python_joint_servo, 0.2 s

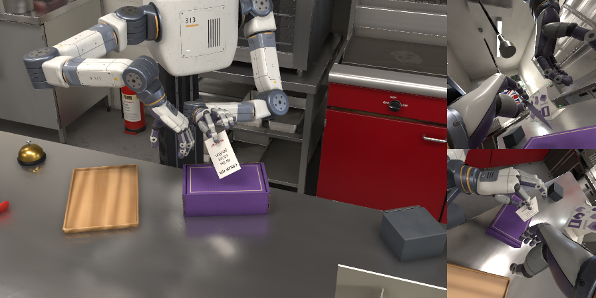R joints 78 63 -72 105 95 -77 -23, 506 -276 195, -9 -22 -97, 45 86 -24, 58, tips 15 11 124, 21 83 126, 4 84 125, -13 84 121, -27 86 109. L joints 32 -1 -77 96 -71 -78 81, 525 -137 191, 93 -4 -37, -37 -1 -93, 23, tips 15 -43 122, 25 -56 126, 4 -106 126, -13 -107 122, -28 -104 102. Torso joints 792. Camera 1658 -684 921, -77 38 -52, 44 90 1
right.servo_j([1.359, 1.106, -1.251, 1.831, 1.654, -1.339, -0.399])
right.gripper.move(0.058)
right.move_thumb(0.015, 0.011, 0.124)
right.move_index(0.021, 0.083, 0.126)
right.move_middle(0.004, 0.084, 0.125)
right.move_ring(-0.013, 0.084, 0.121)
right.move_little(-0.027, 0.086, 0.109)
left.servo_j([0.562, -0.026, -1.335, 1.676, -1.242, -1.355, 1.406])
left.gripper.move(0.023)
left.move_thumb(0.015, -0.043, 0.122)
left.move_index(0.025, -0.056, 0.126)
left.move_middle(0.004, -0.106, 0.126)
left.move_ring(-0.013, -0.107, 0.122)
left.move_little(-0.028, -0.104, 0.102)
torso.move(0.792)

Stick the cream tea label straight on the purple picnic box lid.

right.move_index(0.021, 0.083, 0.125)
right.move_middle(0.004, 0.083, 0.126)
left.servo_j([0.599, -0.066, -1.381, 1.618, -1.230, -1.499, 1.577])
left.move_thumb(0.015, -0.044, 0.123)
left.move_middle(0.004, -0.106, 0.125)
